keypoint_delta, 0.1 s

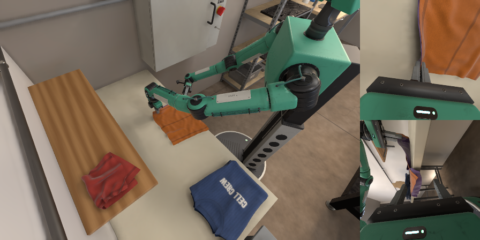R 85 1011 946, -25 17 -95, -16 96 22, 73. L -111 946 747, 10 99 -2, 62 -8 -78, 3. Base. Camera 1776, 4 81 58, 100 -5 0

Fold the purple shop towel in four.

R498499496500500501500500501 L500500500497500503503500496 B500500500
